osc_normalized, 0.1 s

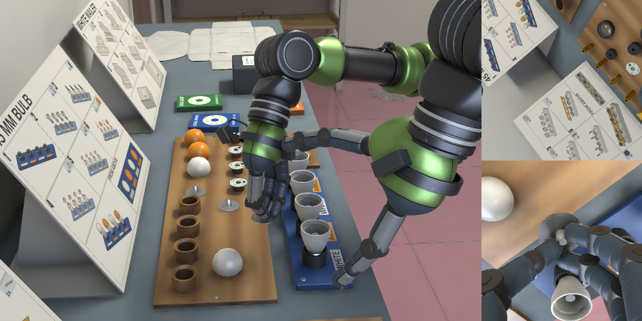R 523 -18 80, -2 -5 -100, -51 -86 5, 0, tips 0 -9 145, 12 11 147, -12 2 145. L 482 249 248, 62 -45 -65, -23 69 -69, 126, tips 0 75 145, 12 -74 147, -12 -74 147. Base. Camera 574 780 581, -1 -89 -46, -100 3 -2

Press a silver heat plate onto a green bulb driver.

[-0.107, 0.060, 0.045, 0.002, 0.002, 0.020, 1.00, 0.000, 0.000, 0.000, 0.000, -0.007, -0.003, 0.000, 0.000, 0.000, 0.000, 0.000, 0.000, 0.000, 0.000, 0.000, -1.00, 0.000, 0.000, 0.000, 0.000, 0.000, 0.000, 0.000, 0.000, 0.000, 0.000, 0.000, 0.000]
